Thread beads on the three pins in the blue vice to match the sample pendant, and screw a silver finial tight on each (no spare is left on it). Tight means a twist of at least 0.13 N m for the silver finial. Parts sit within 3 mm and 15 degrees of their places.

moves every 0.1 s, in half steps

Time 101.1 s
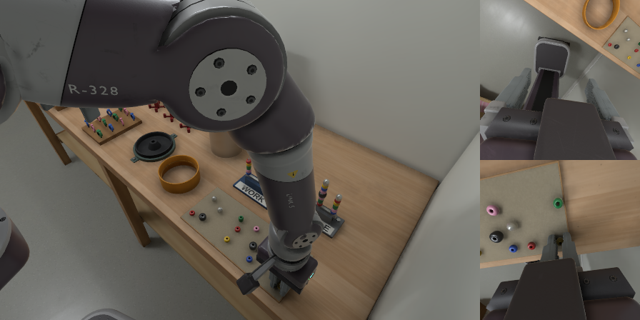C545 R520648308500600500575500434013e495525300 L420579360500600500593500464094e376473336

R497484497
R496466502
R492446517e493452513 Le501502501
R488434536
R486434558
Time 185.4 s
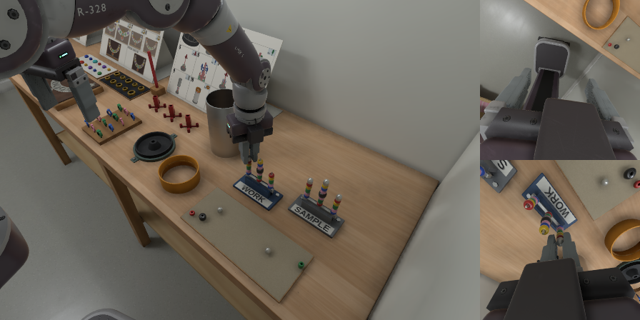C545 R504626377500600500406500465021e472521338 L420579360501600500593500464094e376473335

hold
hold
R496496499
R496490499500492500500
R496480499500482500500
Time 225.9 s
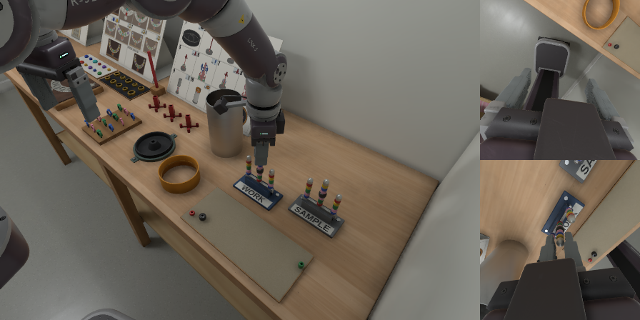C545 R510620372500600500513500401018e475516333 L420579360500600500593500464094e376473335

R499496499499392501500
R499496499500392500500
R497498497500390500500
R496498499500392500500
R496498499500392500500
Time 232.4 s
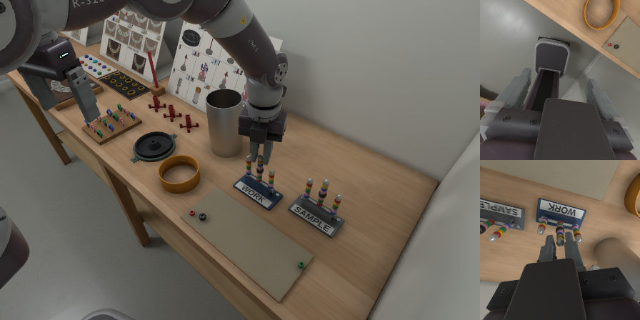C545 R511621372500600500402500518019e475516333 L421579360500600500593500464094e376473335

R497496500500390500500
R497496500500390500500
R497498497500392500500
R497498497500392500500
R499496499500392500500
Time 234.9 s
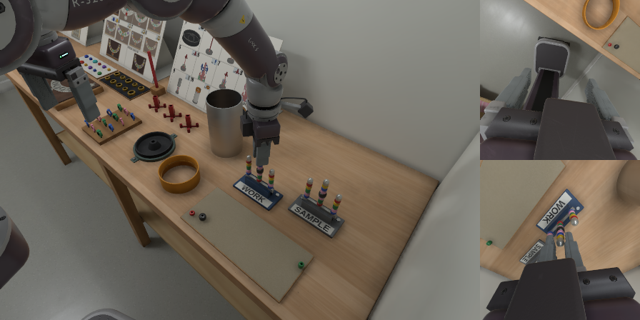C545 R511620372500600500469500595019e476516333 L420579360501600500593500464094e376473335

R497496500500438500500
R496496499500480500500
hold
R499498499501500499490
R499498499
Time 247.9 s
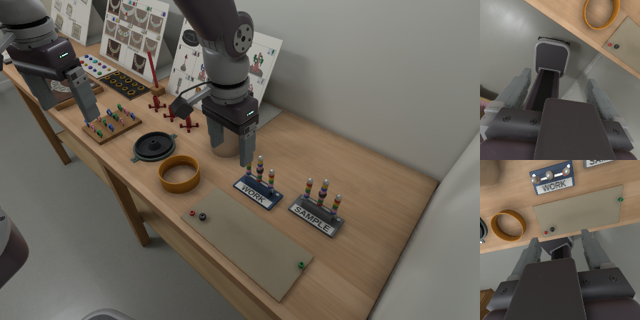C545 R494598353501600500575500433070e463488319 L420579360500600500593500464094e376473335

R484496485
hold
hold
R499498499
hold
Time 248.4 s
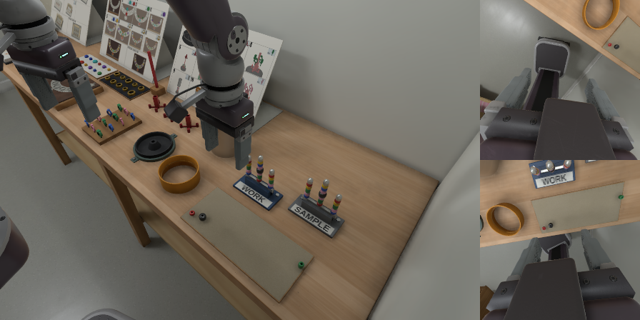C545 R493598351500600500575500434070e462487318 L421579360500600500593500464094e376473335

hold
hold
hold
hold
hold
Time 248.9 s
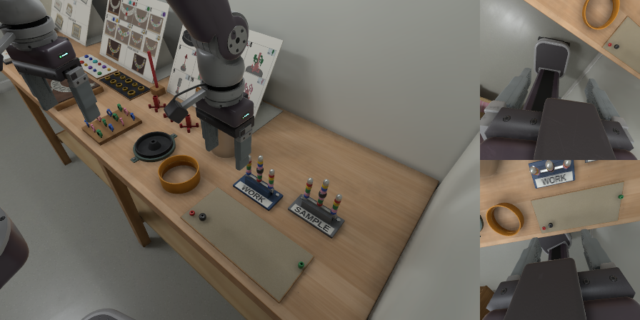C545 R493598351500600500575500434070e462487318 L420579360500600500593500464094e376473335

hold
hold
hold
hold
hold
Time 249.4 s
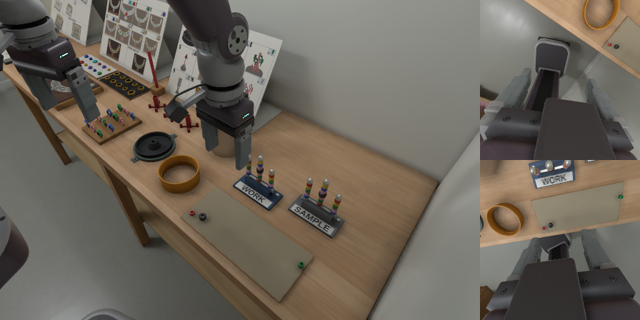C545 R493598351500600500575500434070e462487318 L420579360500600500593500464094e376473335

done
